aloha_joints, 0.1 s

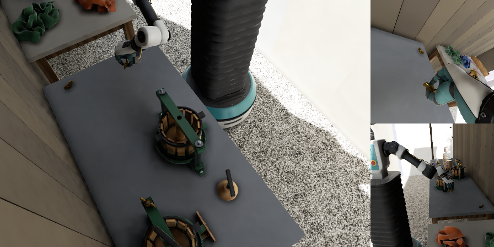R joints -23 56 98 23 -104 132, 194 -605 140, -12 -6 -99, -56 -82 12, 7, tips 16 31 124, 15 61 126, 7 45 63, -10 43 56, -21 41 51. Torso joints 459. Base. Camera 1070 -661 1104, -45 17 -87, 37 93 -1
[-0.406, 0.970, 1.716, 0.396, -1.815, 2.300, 0.08, 0.016, 0.031, 0.124, 0.015, 0.061, 0.126, 0.007, 0.045, 0.063, -0.010, 0.043, 0.056, -0.021, 0.041, 0.051, 0.459, 0.000, 0.000, 0.000]

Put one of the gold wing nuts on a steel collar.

[-0.335, 0.926, 1.762, 0.264, -1.832, 2.119, 0.00, 0.016, 0.043, 0.121, 0.017, 0.048, 0.121, 0.007, 0.045, 0.064, -0.010, 0.043, 0.055, -0.021, 0.041, 0.052, 0.459, 0.000, 0.000, 0.000]
